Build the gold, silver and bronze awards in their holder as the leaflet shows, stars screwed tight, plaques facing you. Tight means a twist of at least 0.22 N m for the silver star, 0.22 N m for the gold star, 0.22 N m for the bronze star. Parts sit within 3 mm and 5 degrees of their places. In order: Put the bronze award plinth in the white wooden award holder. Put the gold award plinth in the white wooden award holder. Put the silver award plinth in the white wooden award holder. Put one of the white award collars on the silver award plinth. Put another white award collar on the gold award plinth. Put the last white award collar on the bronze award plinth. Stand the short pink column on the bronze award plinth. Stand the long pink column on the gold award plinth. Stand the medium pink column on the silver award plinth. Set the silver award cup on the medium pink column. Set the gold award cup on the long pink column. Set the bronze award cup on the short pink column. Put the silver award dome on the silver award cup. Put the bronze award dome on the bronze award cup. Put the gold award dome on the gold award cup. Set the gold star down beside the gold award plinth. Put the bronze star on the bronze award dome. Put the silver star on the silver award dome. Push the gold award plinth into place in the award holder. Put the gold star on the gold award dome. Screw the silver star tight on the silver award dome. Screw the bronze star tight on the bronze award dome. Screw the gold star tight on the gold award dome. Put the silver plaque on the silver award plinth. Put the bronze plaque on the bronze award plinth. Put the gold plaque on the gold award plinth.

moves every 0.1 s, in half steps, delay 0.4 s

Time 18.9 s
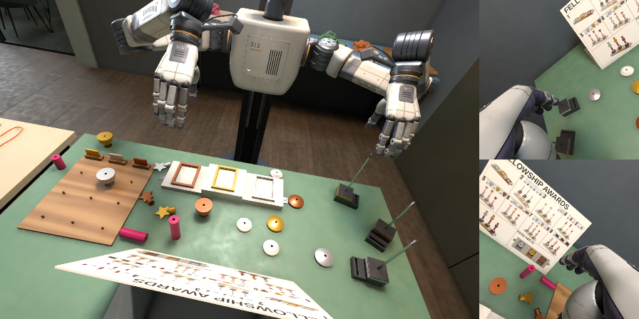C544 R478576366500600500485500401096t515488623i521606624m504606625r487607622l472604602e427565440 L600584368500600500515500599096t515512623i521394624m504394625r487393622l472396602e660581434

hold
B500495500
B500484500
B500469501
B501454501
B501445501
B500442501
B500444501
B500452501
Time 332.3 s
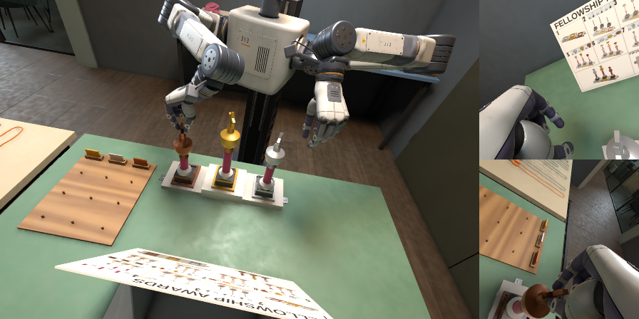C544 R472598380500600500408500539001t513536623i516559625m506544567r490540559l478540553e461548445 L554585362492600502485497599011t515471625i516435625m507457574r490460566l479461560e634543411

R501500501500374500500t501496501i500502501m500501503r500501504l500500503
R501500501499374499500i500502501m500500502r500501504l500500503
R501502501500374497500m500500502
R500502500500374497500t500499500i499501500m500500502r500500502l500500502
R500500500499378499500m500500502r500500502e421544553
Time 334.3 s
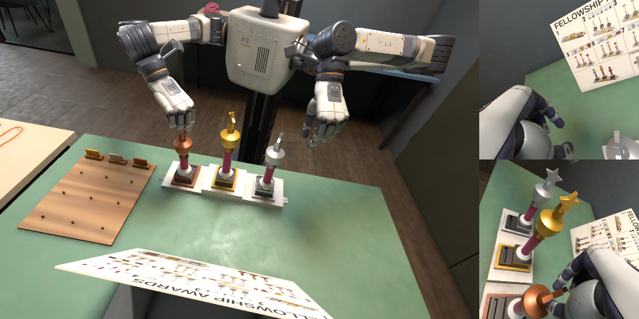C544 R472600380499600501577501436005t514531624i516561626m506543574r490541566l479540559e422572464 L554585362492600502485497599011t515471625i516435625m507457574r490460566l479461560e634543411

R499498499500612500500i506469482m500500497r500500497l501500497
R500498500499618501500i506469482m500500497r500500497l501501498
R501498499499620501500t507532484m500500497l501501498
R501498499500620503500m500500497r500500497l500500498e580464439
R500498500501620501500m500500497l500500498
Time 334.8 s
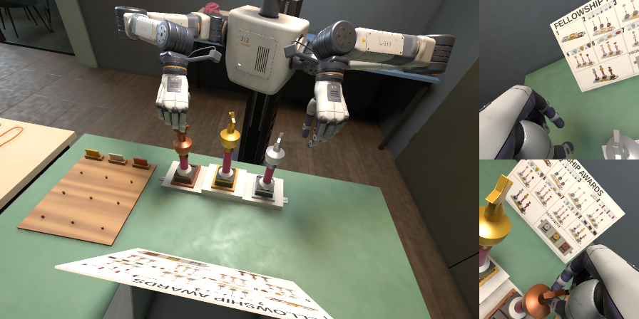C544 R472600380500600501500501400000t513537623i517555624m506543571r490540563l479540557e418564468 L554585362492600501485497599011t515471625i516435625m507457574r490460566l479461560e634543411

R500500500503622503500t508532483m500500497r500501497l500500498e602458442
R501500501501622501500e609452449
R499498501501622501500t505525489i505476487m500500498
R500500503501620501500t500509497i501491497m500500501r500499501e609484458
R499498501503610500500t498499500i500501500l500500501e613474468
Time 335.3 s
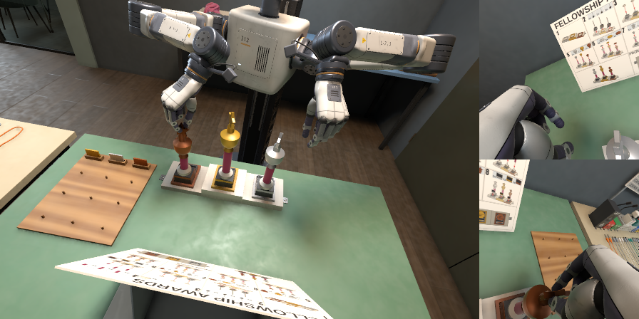C544 R472600380501600500417501445000t514537623i517555624m507544566r490540559l479540553e433556456 L554585362492600501485497599011t515471625i516435625m507457574r490460566l479461560e634543411

R501482501501562501500t499497500i500503500
R501468501499500501500t500496500i500505500
R499472501500436500500t502495500i499507500m500499503r500500502l500499502e446480524
R497486500499398499500t502495501i499508501m500498504l500499504e414472540
R497498500499378499500t501497501i499505501m500498504r499501504e401470552
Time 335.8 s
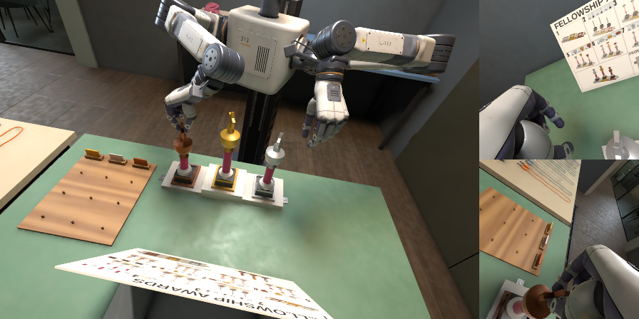C544 R472599380501600500407500537000t513534623i516556624m507544566r491540559l479540553e459549445 L554585362492600501485497599011t515471625i516435625m507457574r490460566l479461560e634543411

R500498500500376500500i499501501m500500502r500500504l500500504
R501500501500374500500m500500502r500500504l500500502
R501500501499374499500i500499500m500500502r500500502l500500502
R499502501500374497500m500500502r500500502l501500501
R499500501499376499500
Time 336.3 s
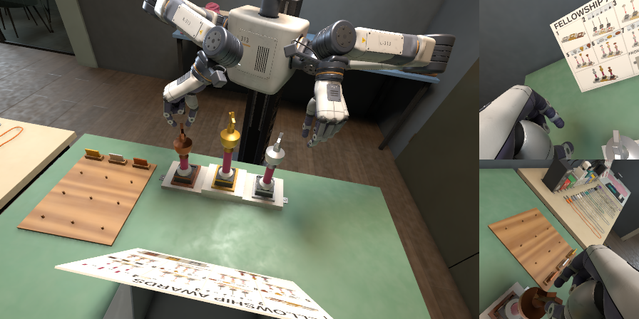C544 R472595380500600500403500474010t515529624i515566625m507542570r490540562l478539557e449542452 L554585362492600501485497599011t515471625i516435625m507457574r490460566l479461560e634543411

R500500500499380499500m499501501e428546549
R501500499499386499500
R500500497500392497500m500501501
R497500497500394497500m500501501
R497500497500394497500m500501501
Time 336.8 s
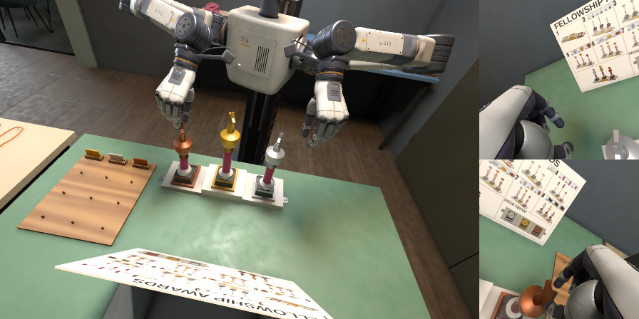C544 R472595380499600501474501404010t515529624i515565626m507542572r490540566l479539559e426546466 L554585362492600501485497599011t515471625i516435625m507457574r490460566l479461560e634543411

R500500497499392499500e517586462
R501500499499398499500
R500502500500432497500
R500500500499470499500
hold
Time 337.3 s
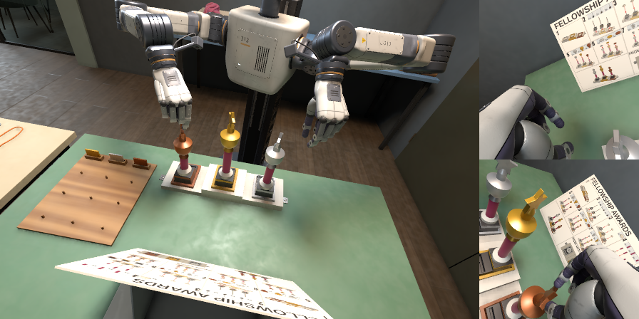C544 R472595380499600501559501419010t515529624i515565626m506543574r490540566l479539559e418559470 L554585362492600501485497599011t515471625i516435625m507457574r490460566l479461560e634543411

hold
R499504499500498500500
R500518497501486501500
R501532499501482501500
R500528500501518501500
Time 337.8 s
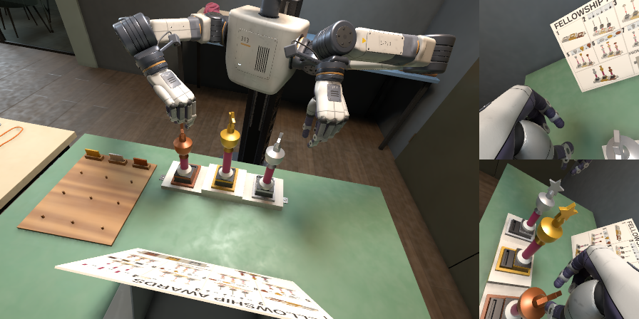C544 R472595380500600499586500449010t515529624i515565626m506543574r490540566l479539559e423569463 L554585362492600501485497599011t515471625i516435625m507457574r490460566l479461560e634543411

R497514500500570500500
R497500503500602500500
R501498504499608499500
R501498501499608499500
R501500499500608500500t502500500
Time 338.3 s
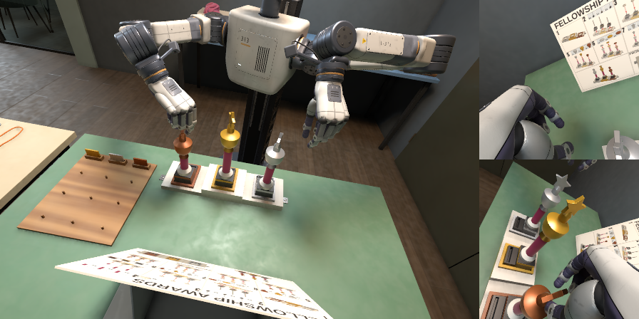C544 R472600379499600501584501446010t515529624i515565626m506543574r490540566l479539559e423571462 L554585362492600502485497599011t515471625i516435625m507457574r490460566l479461560e634543411

R501500499500610500500
R500500500500612500500t503501500i499498499
R500498500499612501500t504501500i499497499e555458453
R500498500500612503500
R500500500501614501500t505501500e579466441
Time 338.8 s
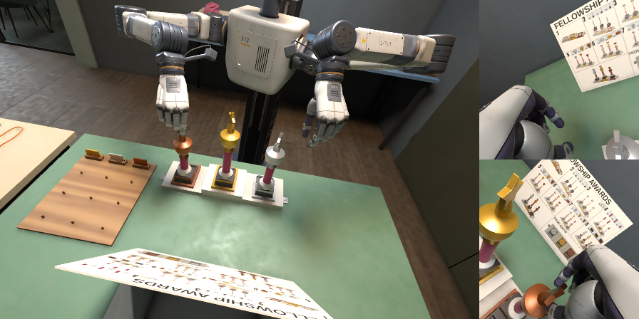C544 R472600380500600501511501401012t513528624i515566626m506543574r490540566l479539559e418563469 L554585362492600501485497599011t515471625i516435625m507457574r490460566l479461560e634543411

R500500500501616501500t506502500
R501498501501606501500i499497499e585482447
R501498501501592501500t508503500e582472458
R500498503501574501500t509504500e567474469
R500498503501564501500t512504500
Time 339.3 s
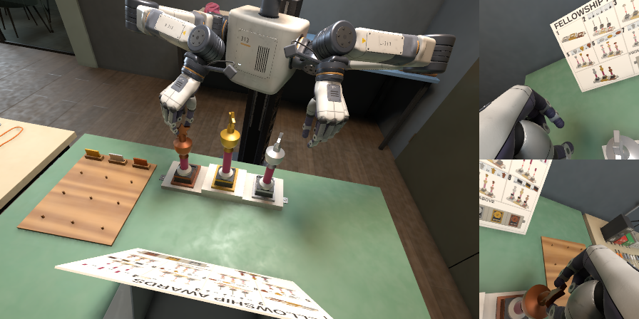C544 R472600380501600500428501431012t512527624i515566625m506543574r490540566l479539559e430555459 L554585362492600501485497599011t515471625i516435625m507457574r490460566l479461560e634543411

R501500501500548500500t513505500
R500500500500538500500t515506500
R500500500500522500500t516506499i498497499
R501500501501512501500t517507499
Rt518507499
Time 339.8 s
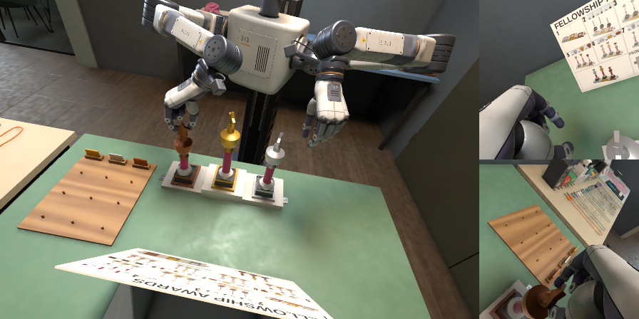C544 R472600380501600500400501490013t509527624i516565625m506543574r490540566l479539559e447550450 L554585362492600501485497599011t515471625i516435625m507457574r490460566l479461560e634543411

Rt520508499
Rt520508498
R500500500500508500500t521508498i497496500
R500500500500516500500t521509498
R500500500500522500500t521509497
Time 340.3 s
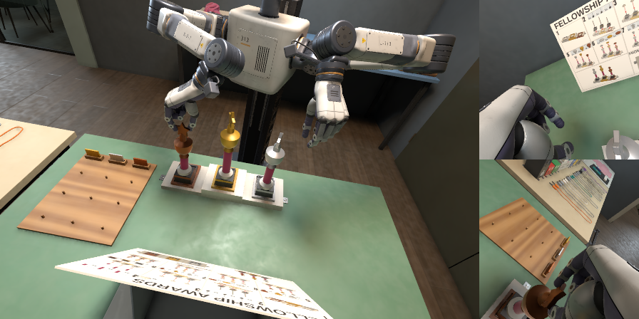C544 R472600380500600500400500502013t509527624i516565625m506543574r490540566l479539559e451551448 L554585362492600501485497599011t515471625i516435625m507457574r490460566l479461560e634543411

R500500500500524500500t521510497i498496499e521498494
R500500500500520500500
R500498500500514500500t521511497i498496498
Rt522512496
hold
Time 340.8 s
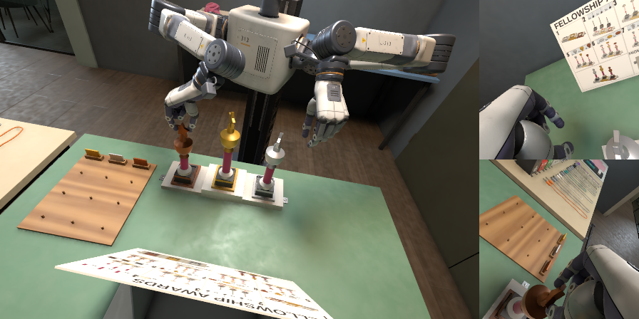C544 R472600380500600500400500510013t512526624i515565626m506543574r490540566l479539559e452552447 L554585362492600501485497599011t515471625i516435625m507457574r490460566l479461560e634543411

R499498501t523513496
Rt523509496i497500498
Rt524496497i496513499
Rt525494497i496516499
Rt525492498i496518500
Rt501492501i499508500
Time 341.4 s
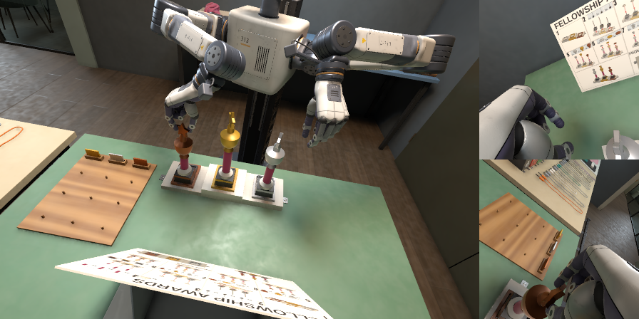C544 R472600380500600500401500515013t512527624i515565625m506544574r490540566l479539559e454551446 L554585362492600501485497599011t515471625i516435625m507457574r490460566l479461560e634543411

Rt492493502i501501501
Rt491493502i502497501
R500488500t491496501
R500470500t488499500e508472506
R501444501493502498500t490501500
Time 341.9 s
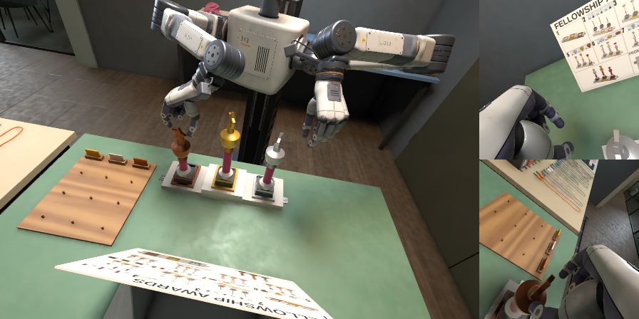C544 R472599380500600500401500517032t532517623i513583625m506544574r490540566l479539559e454551446 L554585362492600501485497599011t515471625i516435625m507457574r490460566l479461560e634543411

R501430504484504498500
R489436521480496494500e455448540
R472456537481482488500e425436563
R459476553485470487500e403442581
R455488557489464486500e399464585
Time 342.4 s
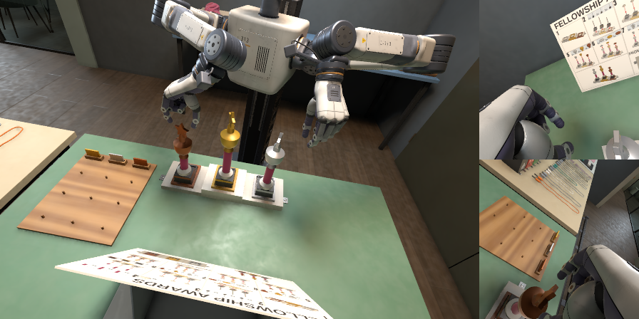C544 R472592380501600497402501518034t516513624i515580626m506544574r490540566l479539559e455547447 L554585362492600501485497599011t515471625i516435625m507457574r490460566l479461560e634543411

R456494555492462486500e401488582
R455496554492462486500e403504584
R455496554490462487500e408512587
R455496554492462488500
R456496555492462488500
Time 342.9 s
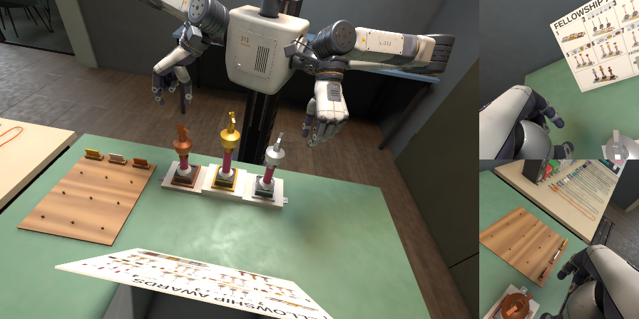C544 R465584389512598485401512498034t516513624i515580626m506544574r490540566l479539559e438535462 L554585362492600501485497599011t515471625i516435625m507457574r490460566l479461560e634543411

R456496555493462487500e424544588
R455496554492462486500
R453496552492462486500
R460498546492468488500
R471498536493476493500
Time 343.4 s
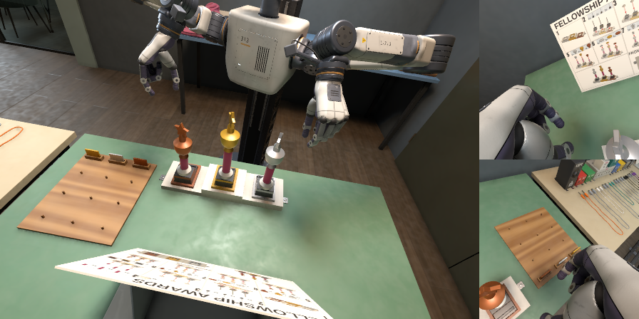C544 R455583403527595484408520466034t516513624i515580626m506544574r490540566l479539559e417538483 L554585362492600501485497599011t515471625i516435625m507457574r490460566l479461560e634543411

R484498521496486496500
hold
R500500500501498499500
hold
hold
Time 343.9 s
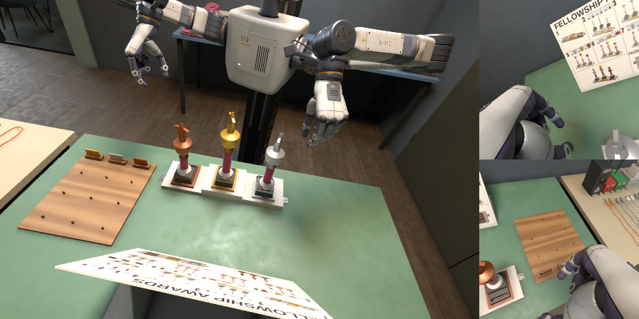C544 R446582414539591487422525442034t516513624i515580626m506544574r490540566l479539559e404549503 L554585362492600501485497599011t515471625i516435625m507457574r490460566l479461560e634543411

R504500510 L497482500
R511500523 L492466497
R519500537 L462462489499506499500
R524500546 L430474481499512499500e438456478
R520500542 L400494476500516497500e417454468
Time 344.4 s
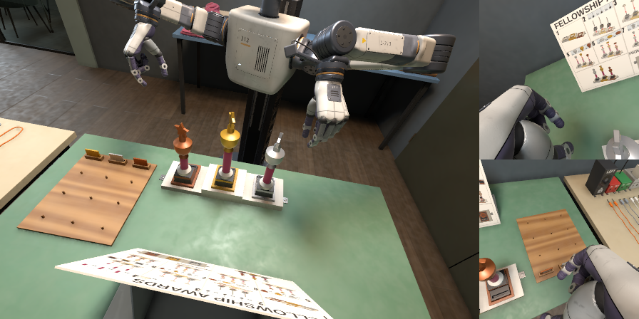C544 R446582414540591488424526441034t516513624i515580626m506544574r490540566l479539559e403550505 L554585362492600502485497599011t515471625i516435625m507457574r490460566l479461560e634543411

R513502529 L388506474500516497500e406460465
R507502513 L382514477497518497500e401472462
L382514482497518497500e400478467
L383514492499520499500e402484472
L381514502499520499500e402490477
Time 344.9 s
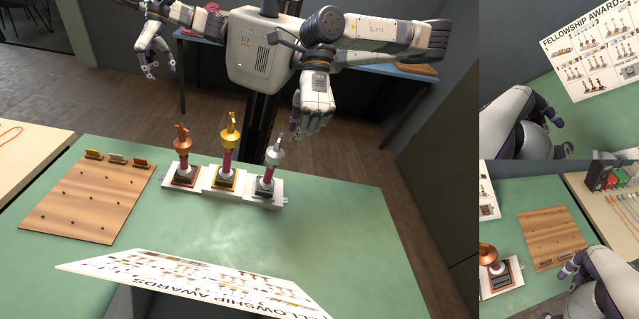C544 R451582423540591487423525441034t516513624i515580626m506544574r490540566l479539559e402550509 L540579359494600502492498600011t515471625i516435625m507457574r490460566l479461560e624535408

R499500501 L381516514497520500500e403494482
L385516524496518498500e406496487
L390516538497518497500e411494493
L395514552499518499500e414494499
L402514565499518499500e421494506
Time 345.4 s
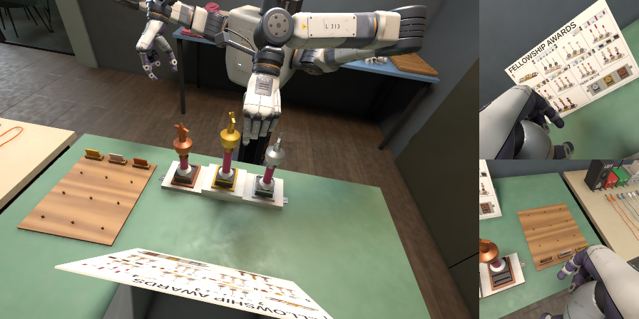C544 R451582424540591488424526441034t516513624i515580626m506544574r490540566l479539559e402550510 L512583356497600502508498600011t515471625i516435625m507457574r490460566l479461560e599530400

L409514572499518499500e423494509
L413512574499518499500e426496512
R500498500 L422512566499516499500e432498512
L445516547499510499500
L470518526500506500500
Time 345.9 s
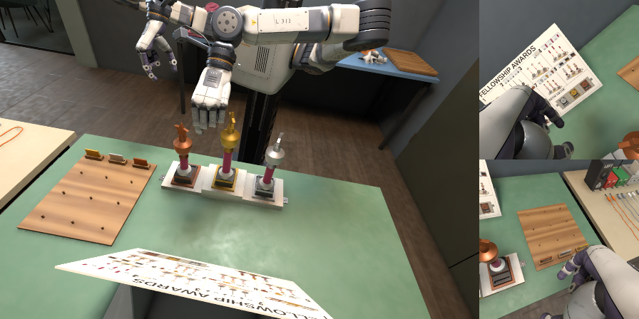C544 R451582424540591488424526441034t516513624i515580626m506544574r490540566l479539559e402550510 L486587368499600501523500597011t515471625i516435625m507457574r490460566l479461560e578529399

L490514510
hold
hold
hold
hold
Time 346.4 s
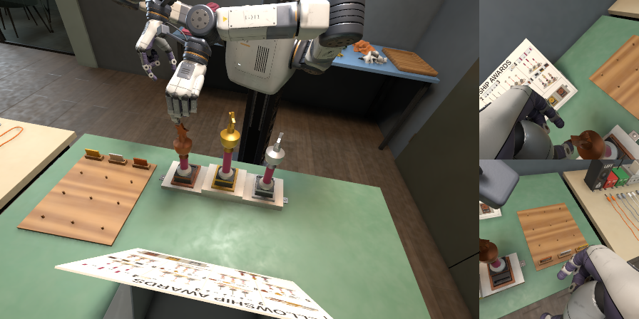C544 R451582424540591488424526441034t516513624i515580626m506544574r490540566l479539559e402550510 L472590380500600500532500595011t515471625i516435625m507457574r490460566l479461560e563529401

L500516500
L500530500
L500540500
L499536499
L500528500
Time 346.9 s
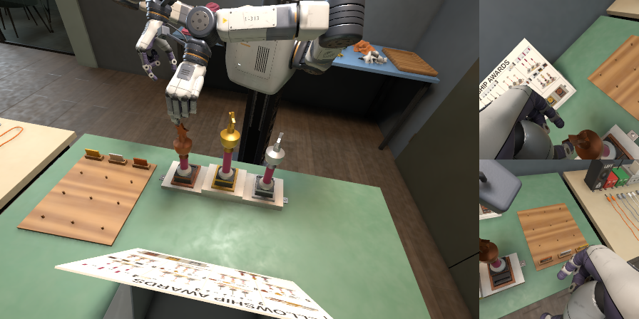C544 R451582424540591488424526441034t516513624i515580626m506544574r490540566l479539559e402550510 L472591380500600500533500595011t515471625i516435625m507457574r490460566l479461560e563529401

L500520500500508500500
L500512500500540500500e532512487
L500506500501578499500e559524475
L501500499500600500500
L504498499500604500500
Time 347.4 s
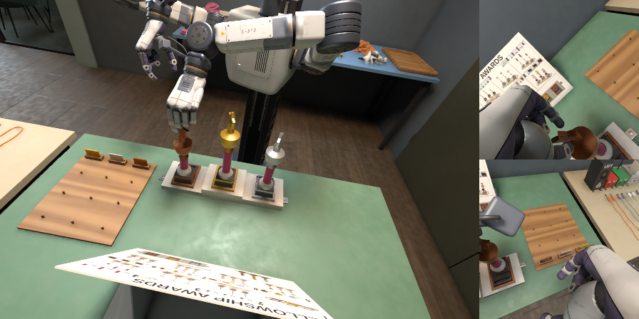C544 R451582424540591488424526441034t516513624i515580626m506544574r490540566l479539559e402550510 L472599380500600500533500594011t515471625i516435625m507457574r490460566l479461560e562532399

L501500499499600501500
L499498499500596503500
L497498500501598501500e512600469
L500498497501600501500e488610473
L501502499501598501500
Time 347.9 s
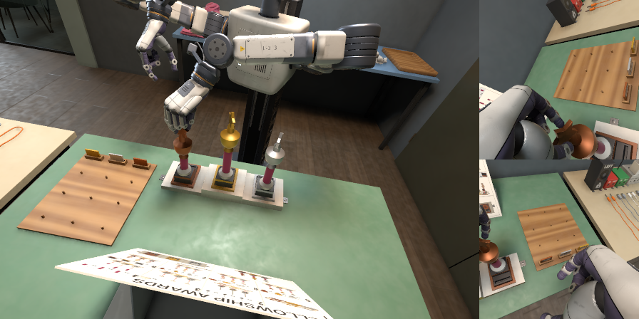C544 R452582424540591488424526441034t516513624i515580626m506544574r490540566l479539559e402550510 L472600380501600500584499554011t515471625i516435625m507457574r490460566l479461560e574540393

L501502499500590500500i500502500
L499502501500578500500t495499500
L498502504500568500500t490500499
L501504504500556500500i501505499
L501504504499542499500t482501500i501506499
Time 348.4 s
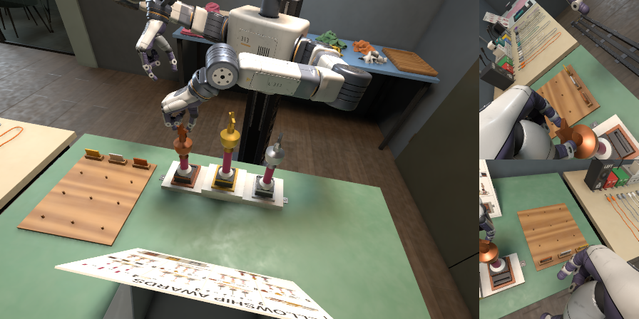C544 R451582424540591488424526441034t516513624i515580626m506544574r490540566l479539559e402550510 L472599379500600500597500477012t521472625i515432626m507456574r490460566l479461560e575561387

L501504504499530499500t480502501i501507499
Lt480501500
Lt485495499i502510498m500500499r500500499l500500499
Lt486491498i502513497m500500497r500500497l501500497
Lt486494499i502510497
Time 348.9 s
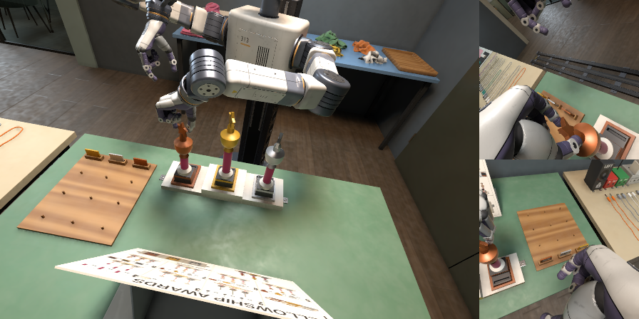C544 R451582424540591488424526441034t516513624i515580626m506544574r490540566l479539559e402550510 L472599379499600500578501438011t530470624i514432626m507456574r490460566l479461560e564567388

R500500500499498501500t499497500i500503500 L504504504500502497500t485497500i501507498m500500497r500500497l501500497
R496506498497490506500 L504504504500476497500t485498500i501506498m500500497r500500497e526490495
R490514495495482510500 L503504503499444499500t485497500i501508499r500499498l500499499
R483522494494476511500t500499500 L503504503499418499500t487493499i502510498m500500497r500499498l500499499
R480524491491472514500 L501502501500406500500t491490498i502513497m500500497r500499498l500499498e568450499
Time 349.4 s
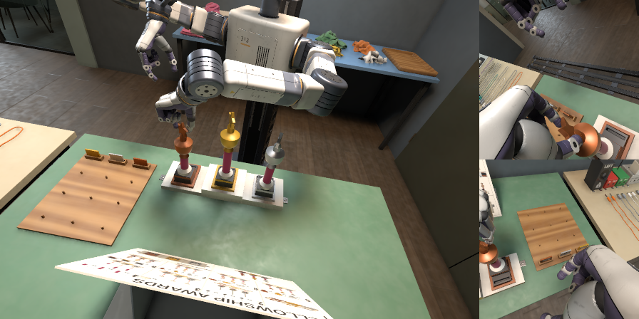C544 R451582424540591488424526441034t516513624i515580626m506544574r490540566l479539559e402550510 L472599379499600500577501436010t530470624i515433626m507456571r490460563l479461557e563567388

R478528491490468515500 L500492503500426500500t495492498i502510497m500500497r500500497
R476528492490464518500 L500474503499462501500t496496499i501505499r500499498l500500498
R475530491490464518500e494518525 L508454500499486501500t497499500l500499499
R475530491490464518500 L524440496499492501500t498501500i500501500m499500501r499499501
R478530491490464518500 L547436494500486500500t499505501i499495501m499500506r499500505l500501504e544462508
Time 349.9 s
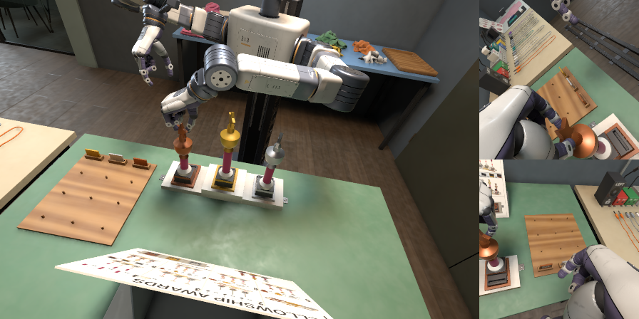C544 R448586422534594490433516427038t515510624i515583626m506544574r490540566l479539559e401553513 L472600379501600500599499486006t519468624i515438625m507456566r490459560l479460554e574562387

R478530491490464518500 L568434491500478500500r500501505e563458512
R476530492490464518500 L580434488500474500500m500500504r500500503e575460515
R476530492490464518500 L582436488500472500500m500500502r500500502l500500502e576468516
R476530492490464518500 L584436490501472499500m500500502r500500502e573470519
R475530491488464517500 L585436488501472499500m500500502r500500502l500500502e571472523
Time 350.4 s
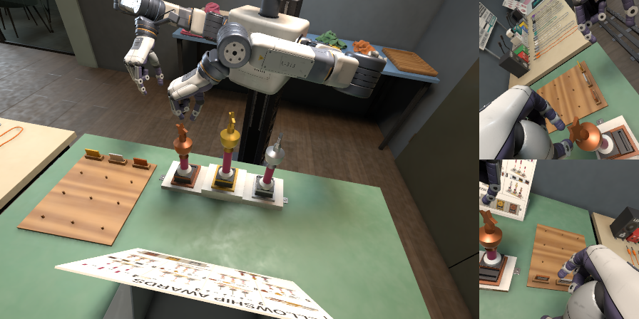C544 R441594420522597491458501409038t515510624i515583626m506544574r490540566l479539559e399558518 L478588379500600500600500502007t516469624i516437625m506457569r490459561l479460555e580553388

R475530491490464515500 L577460488501476499500m500500502r500500502e563484520
R475532491491464517500 L565490491500478500500m500500502
R475530491490464518500 L544516494500486500500
R475532491490466518500 L521528496
R475530491490464518500 L504524499501498499500
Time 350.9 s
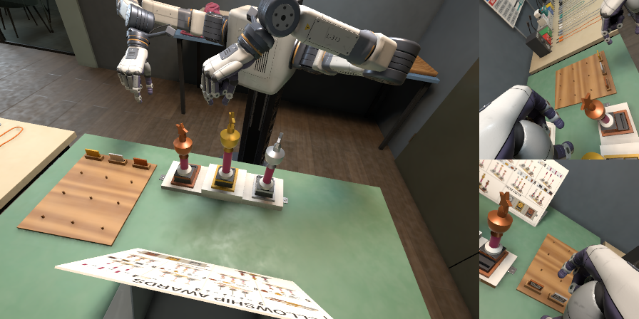C544 R435601418511599487488488401038t515510624i515583626m506544574r490540566l479539559e398564523 L498572376500600500597500525010t515471625i515435625m506457572r490459565l478461559e599545393

R475532494490464518500
R475530494490464518500
R475530494490464518500
R476532492490464518500
R475532491490464518500
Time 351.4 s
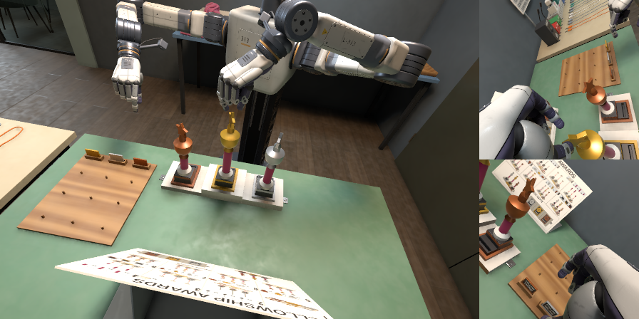C544 R429609416501598481520481404038t515510624i515583626m506544574r490540566l479539559e398568526 L506576375500600500594500534010t515471625i515435625m506457574r490459566l478461559e608546395

R475532491490464518500
R475532491490464518500
R476532489490464518500
R476532487490462518500
R476532484490462518500
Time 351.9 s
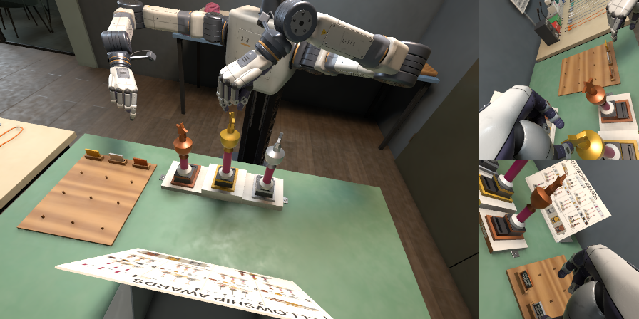C544 R422616414493596472550479416038t515510624i515583626m506544574r490540566l479539559e397572527 L505576375500600500594500534010t515471625i515435625m506457574r490459566l478461559e608546395

R479532481490462518500e501516475
R479532478490464518500
R482530475490464518500
R482532473490464518500
R487532468490464518500
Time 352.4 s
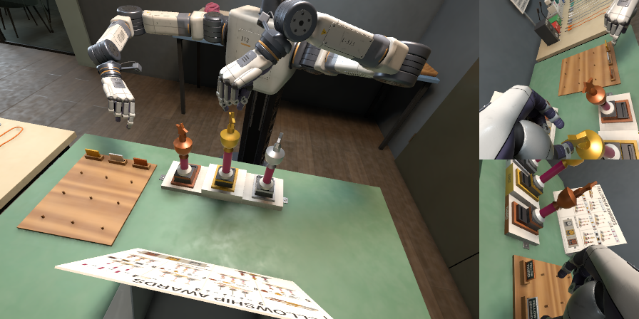C544 R416624410489592461576482437038t515510624i515583626m506544574r490540566l479539559e397577523 L505576375500600500594500533010t515471625i515435625m506457574r490459566l478461559e608546395

R488532464490464518500
R490532460490464518500
R491528462491468517500
R495524469494474514500
R496512482495484510500
